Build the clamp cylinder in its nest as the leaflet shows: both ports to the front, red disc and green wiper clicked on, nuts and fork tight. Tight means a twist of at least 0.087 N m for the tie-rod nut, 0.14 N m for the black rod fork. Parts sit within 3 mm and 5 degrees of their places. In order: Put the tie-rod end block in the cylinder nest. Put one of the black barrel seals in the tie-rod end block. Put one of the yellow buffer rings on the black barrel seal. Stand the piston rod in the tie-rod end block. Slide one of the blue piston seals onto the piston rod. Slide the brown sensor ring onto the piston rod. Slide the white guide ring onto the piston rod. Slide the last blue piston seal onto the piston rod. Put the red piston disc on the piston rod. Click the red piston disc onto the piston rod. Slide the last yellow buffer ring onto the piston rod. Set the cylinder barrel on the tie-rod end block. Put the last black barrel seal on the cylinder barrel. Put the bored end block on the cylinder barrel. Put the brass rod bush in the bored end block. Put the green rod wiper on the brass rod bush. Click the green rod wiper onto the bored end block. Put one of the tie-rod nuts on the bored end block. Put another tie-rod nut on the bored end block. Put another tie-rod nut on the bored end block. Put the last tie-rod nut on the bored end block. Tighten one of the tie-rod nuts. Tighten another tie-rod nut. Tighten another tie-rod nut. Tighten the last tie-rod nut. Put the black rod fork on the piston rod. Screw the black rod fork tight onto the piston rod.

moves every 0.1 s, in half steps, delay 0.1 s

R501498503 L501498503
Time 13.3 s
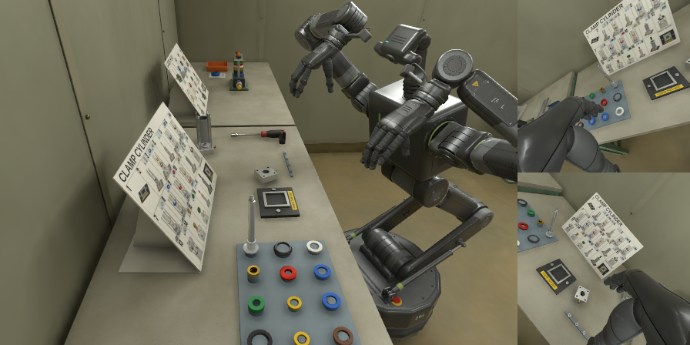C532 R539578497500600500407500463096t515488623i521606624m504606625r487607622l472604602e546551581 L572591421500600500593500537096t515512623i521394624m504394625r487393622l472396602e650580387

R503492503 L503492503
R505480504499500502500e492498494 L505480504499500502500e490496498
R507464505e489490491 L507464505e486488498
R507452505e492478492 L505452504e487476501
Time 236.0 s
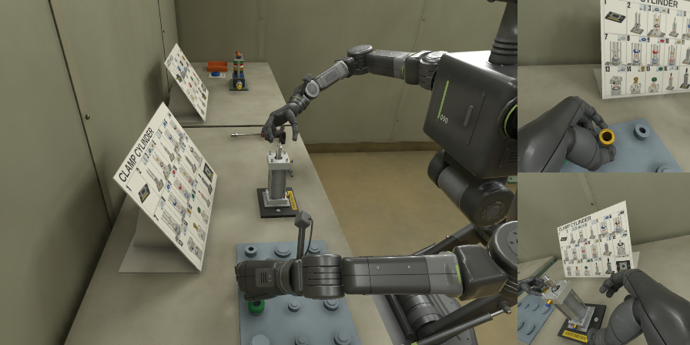C532 R518615491507553415400500491060t515510625i524584625m507585625r491540566l479539559e597574584 L496643379494574567600499509015t515474625i515432626m506456574r490460566l478461560e599592340

Lt501495499i501506498r500500499l501500499
Lt501491498i501511497m500500497r500500497l501500497
Lt501488496i502516495
L503496499t501487496i502514496m500500497r500500497
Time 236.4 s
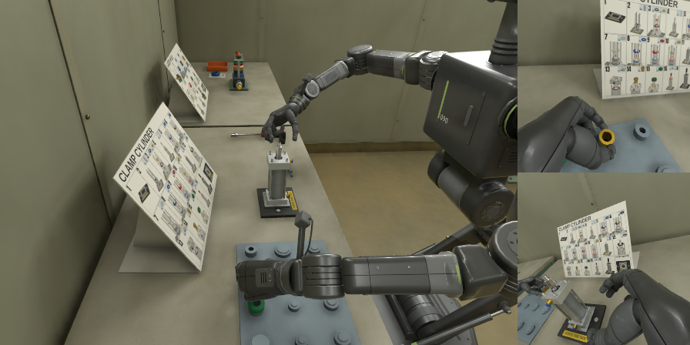C532 R518615491507553415400500491060t515510625i524584625m507585625r491540566l479539559e597574584 L496643379495574567600499509012t515473625i515434626m506456573r490460565l479461558e599592340

L503484499t501486496i502515496m500500497r500500497l501500497
L503470499i502514496m500500497r500500497e499480491
L503454499m500500497r500500497e501470487
L501446498m500500497r500500497l500500498
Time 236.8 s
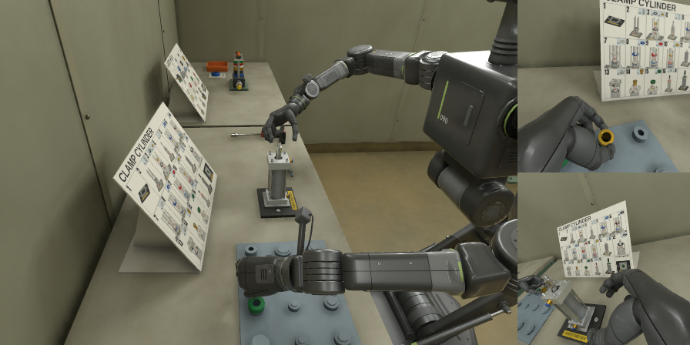C532 R518615491507553415400500491060t515510625i524584625m507585625r491540566l479539559e597574584 L496640379494574566600499509012t515472624i515435626m506456569r490460561l479461555e599590339

L500458500
L502482501m500500497r500499497l500500498
hold
Lm500500497l500499498
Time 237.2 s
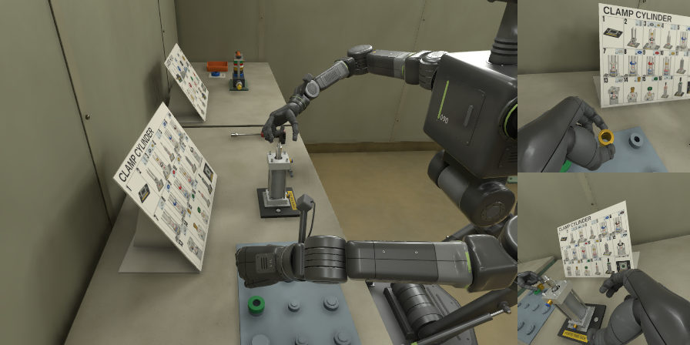C532 R518615491507553415400500491060t515510625i524584625m507585625r491540566l479539559e597574584 L496634379495574566600499509012t515472624i515435626m506456566r491460558l479461553e599586338

hold
Lm500499498r499499499
L504492506
L510472537m500499499r499499499l500499499
L518448571
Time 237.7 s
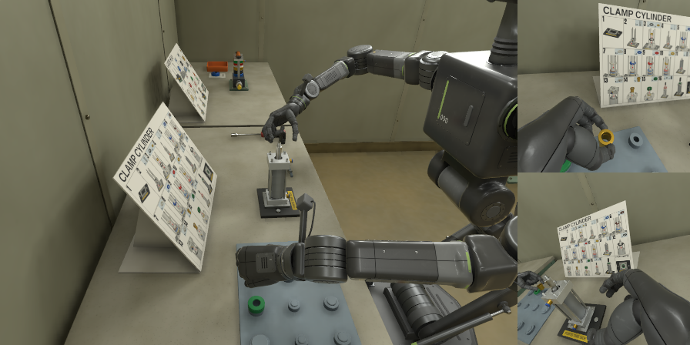C532 R518615491508553415400500491060t515510625i524584625m507585625r491540566l479539559e597574584 L496633380494574566600499509012t515472624i515435625m506455563r490459557l479460551e599586337

L523432593
L523432595r500498499l500499500
L523432593e487452501
L523434593e482452506
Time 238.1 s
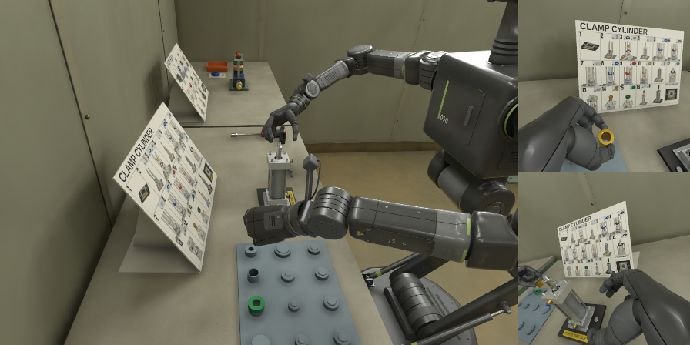C532 R518615491507553415400500491060t515510625i524584625m507585625r491540566l479539559e597574584 L500621398494575566600499509012t515472624i515435625m506455563r490458556l478458551e599579336

L523432593502502501500
L523434595
L523432595
L523432595
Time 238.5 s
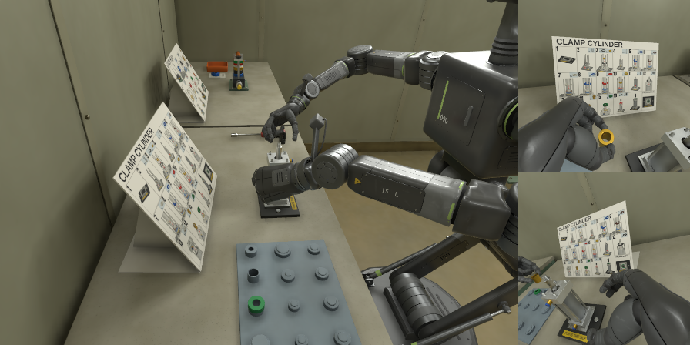C532 R518615491508553415400500491060t515510625i524584625m507585625r491540566l479539559e597574584 L504608417495574567600500508012t515472624i515435625m506455563r490457555l478458551e595570338

L525436595
L525438595e463470536
L526444598499500502500e460470544
L526452598e456476551
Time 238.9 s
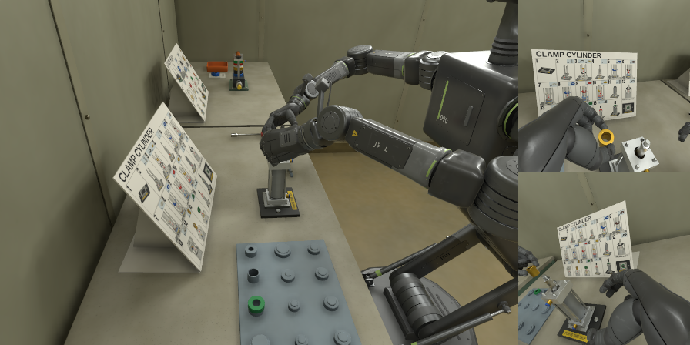C532 R518615492508553415400500491060t515510625i524584625m507585625r491540566l479539559e597574584 L508595436494574567600500508012t515472624i515435625m506455563r490457555l478458551e588565344

L523474588e463486547
L520496571502500501500
L511504540
hold
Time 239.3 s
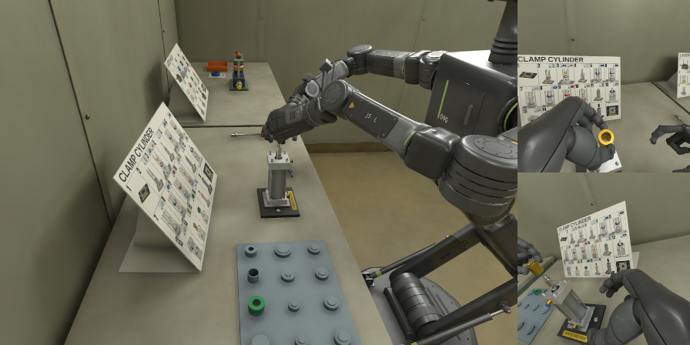C532 R518615492507552415400500491060t515510625i524584625m507585625r491540566l479539559e597574584 L512592453494574567600501508012t515472624i515435625m506455563r490457555l478458551e580562353

hold
hold
hold
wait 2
L502498496
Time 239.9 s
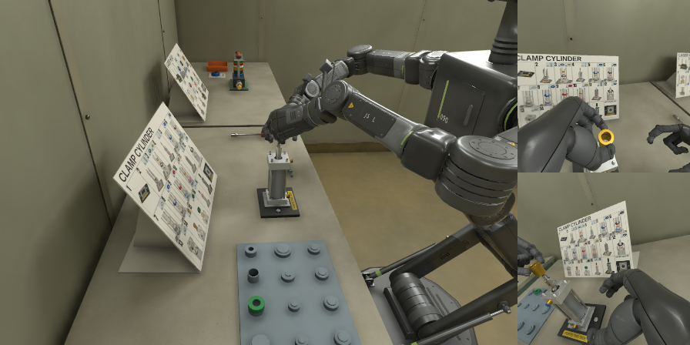C532 R518615492507553415400500491060t515510625i524584625m507585625r491540566l479539559e597574584 L512592454494574567600501508012t515472624i515435625m506455563r490457555l478458551e579562354

hold
hold
hold
L502510496498500499500
L502522496496500498500
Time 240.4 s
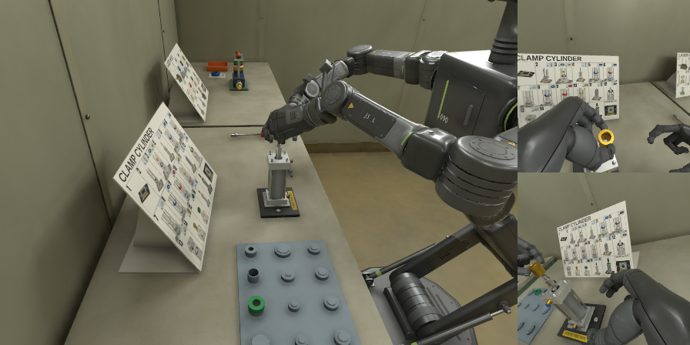C532 R518615492507553415400500491060t515510625i524584625m507585625r491540566l479539559e597574584 L512592454494574567600501508012t515472624i515435625m506455563r490457555l478458551e579562354

L502526496496500498500
L503522499
L503536499
L503550499
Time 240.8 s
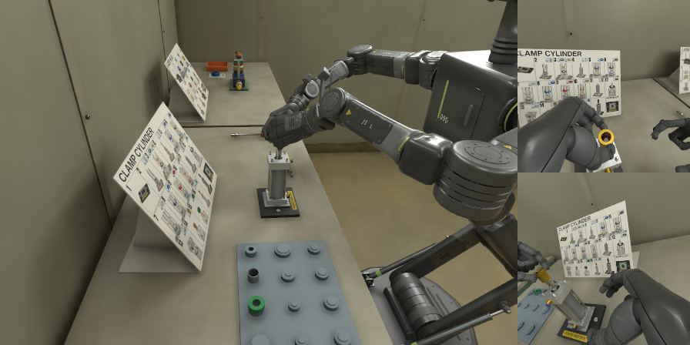C532 R518615492507553415400500491060t515510625i524584625m507585625r491540566l479539559e597574584 L512597453495575565600500508012t515472624i515435625m506455563r490457555l478458551e579564355

L503538497e500518500
L502514496
hold
hold
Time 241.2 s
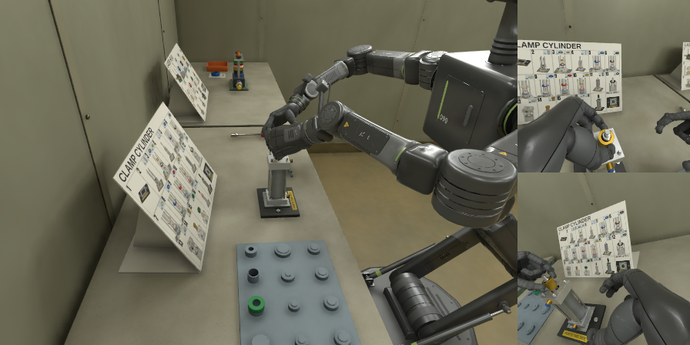C532 R518615492507553415400500491060t515510625i524584625m507585625r491540566l479539559e597574584 L512604453495575565600500508012t515472624i515435625m506455563r490457555l478458551e579568355

hold
L503504499
L503508499
L503512499499498502500
L503512499
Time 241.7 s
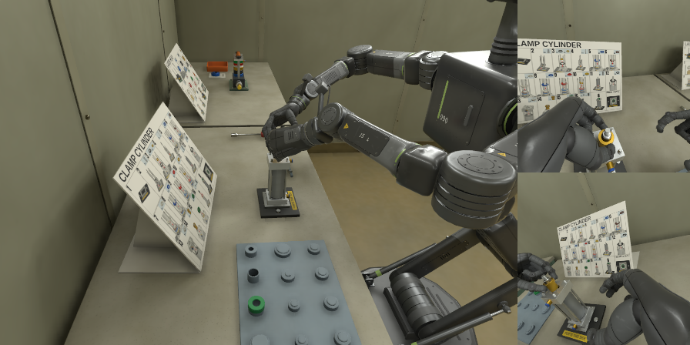C532 R518615492507553415400500491060t515510625i524584625m507585625r491540566l479539559e597574584 L512605453494575565600500509012t515472624i515435625m506455563r490457555l478458551e579569355

L503512499
L503512499501500503500
L503510499
L503506499t501490497i501511497
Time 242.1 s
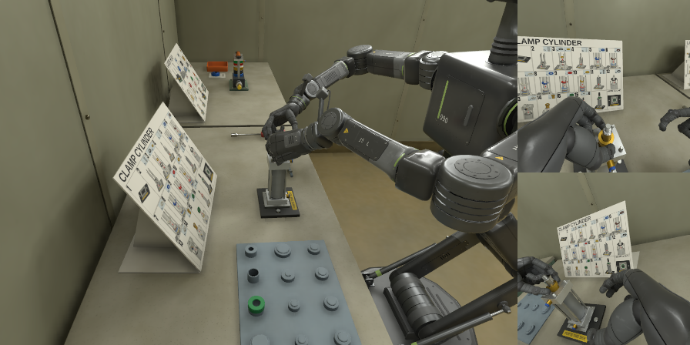C532 R518615492507553415400500491060t515510625i524584625m507585625r491540566l479539559e597574584 L512609453493576565600502509012t515472624i515435625m506455563r490457555l478458551e579571355

Lt500497499i500504499
L501500498t500501500i500499500
Lt500501500
Lt499502500i500498500
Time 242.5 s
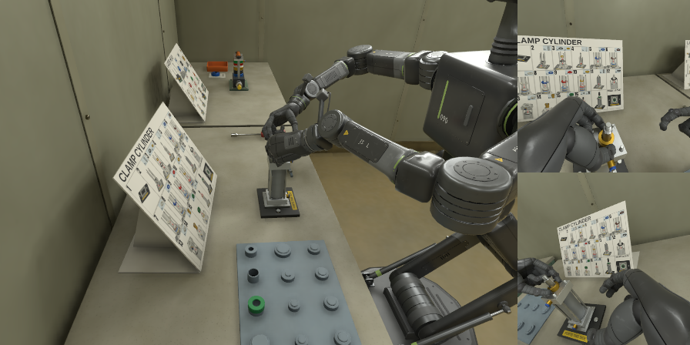C532 R518615492507553415400500491060t515510625i524584625m507585625r491540566l479539559e597574584 L512609453493575565600502509014t515473624i515433626m506455563r490457555l478458551e579572355

Lt499503500i500498500
Lt499506500i500494500m500500502r500501501l500501501
Lt499509500i500493499m500501505r500501502l501503503
Lt499509501i500495500m500500506r500502506l501503504
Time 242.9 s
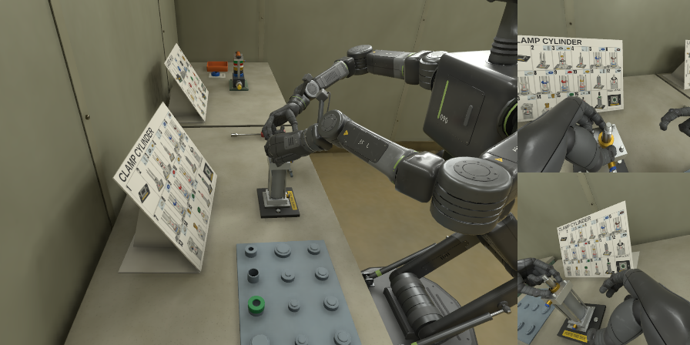C532 R518615492507553415400500491060t515510625i524584625m507585625r491540566l479539559e597574584 L512609453493575565600502509019t516476624i515429626m506455564r490457556l478458551e579572355

Lt499508500m500500506r500501504l501501505
Lm500500506r500502507l501500504
Lm500501505r500501505
Lt499500501m500500502l500500502
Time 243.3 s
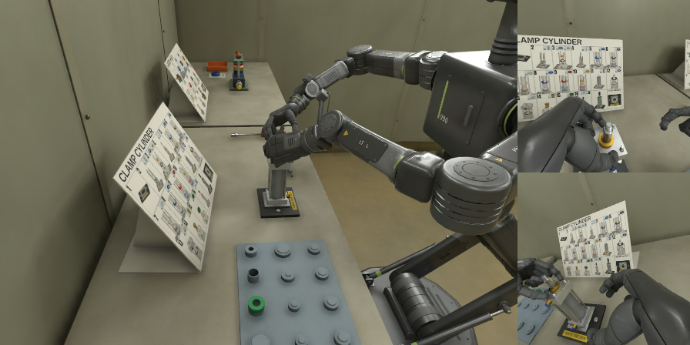C532 R518615492508553415400500491060t515510625i524584625m507585625r491540566l479539559e597574584 L512609453493575565600502509029t515484624i515426626m506456571r490460563l479461557e579572355

Lt500496501m500500502r500500502l500500502
Lt500496500m500500501
hold
L503490482l500500501
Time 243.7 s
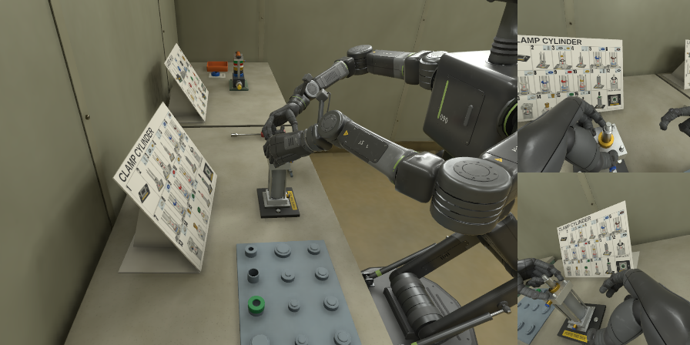C532 R518615492507553415400500491060t515510625i524584625m507585625r491540566l479539559e597574584 L512609453493575565600502509026t515481625i515425626m506456574r490460566l478461559e579572355

L506476455t500499500
L506464424e538470447
L505464407e547466442
L498482397t500501500
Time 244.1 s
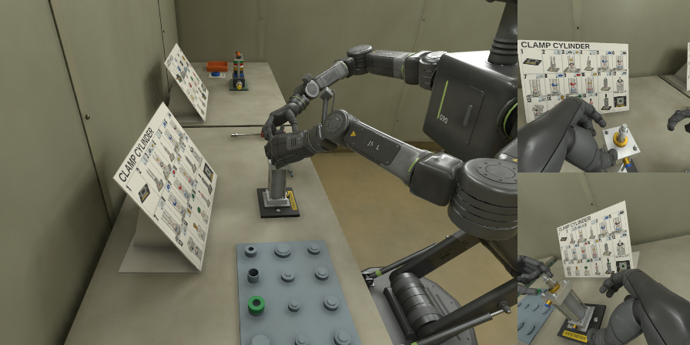C532 R518615492507553415400500491060t515510625i524584625m507585625r491540566l479539559e597574584 L513605443492575565600502510025t515480624i515425626m506456574r490460566l478461559e583569349

L490508396501502498500t500501500
L483530397
L480538398
L481540396i500499500
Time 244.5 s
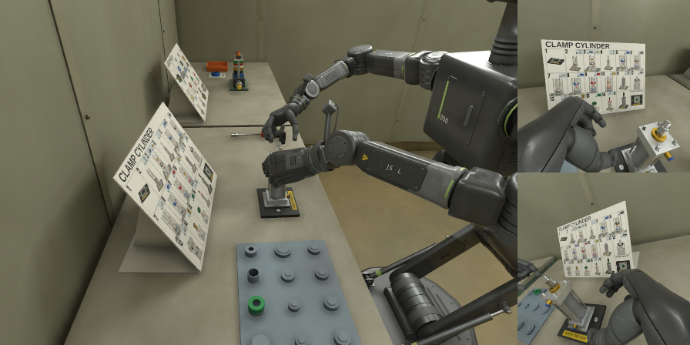C532 R518615492507553415400500491060t515510625i524584625m507585625r491540566l479539559e597574584 L510607423494575566600501509025t515481624i515425626m506456574r490460566l478461559e594567339

L481540396e538510473
L481540396t500501500e528514481
L480540398503500499500e526522485
L480540398
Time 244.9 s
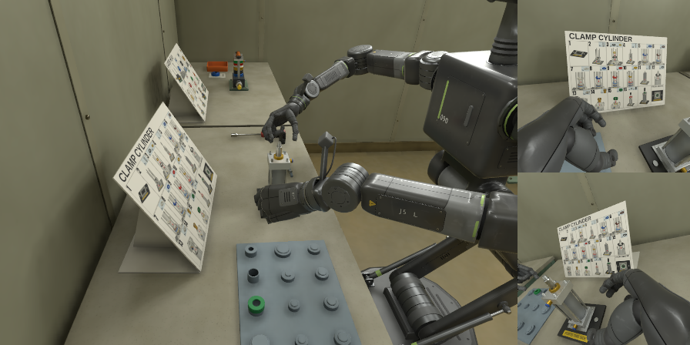C532 R518615491507553415400500491060t515510625i524584625m507585625r491540566l479539559e597574584 L506616402494575566600501509026t515481624i515425626m506456574r490460566l478461559e601570333

L480538398t500501500
L482538399i500499500
L482540399
L480540398t500501500
